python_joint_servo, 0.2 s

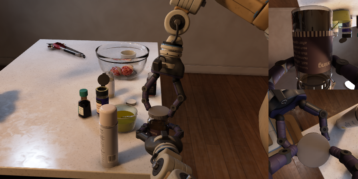R joints 121 40 -111 124 -59 12 -155, 362 -181 183, 14 27 -95, 88 -47 0, 53, tips 0 -34 145, 0 35 146. L joints 35 5 -55 84 -34 0 -58, 363 -174 128, 10 -98 -15, 99 10 0, 54, tips 0 36 146, 0 -35 146. Torso joints 592. Camera 386 535 581, 6 -90 -43, -100 -7 1
right.servo_j([2.117, 0.697, -1.931, 2.171, -1.038, 0.212, -2.703])
right.gripper.move(0.053)
right.move_thumb(0.000, -0.034, 0.145)
right.move_index(0.000, 0.035, 0.146)
left.servo_j([0.617, 0.092, -0.968, 1.474, -0.598, -0.007, -1.010])
left.gripper.move(0.054)
left.move_thumb(0.000, 0.036, 0.146)
left.move_index(0.000, -0.035, 0.146)
torso.move(0.592)

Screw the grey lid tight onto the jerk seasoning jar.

right.servo_j([2.126, 0.580, -1.939, 2.099, -1.097, 0.271, -2.677])
right.gripper.move(0.038)
right.move_thumb(0.000, 0.000, 0.132)
right.move_index(0.000, -0.016, 0.122)
left.servo_j([0.617, 0.093, -0.967, 1.476, -0.598, -0.006, -1.008])
left.gripper.move(0.039)
left.move_thumb(0.000, 0.001, 0.133)
left.move_index(0.000, 0.016, 0.122)
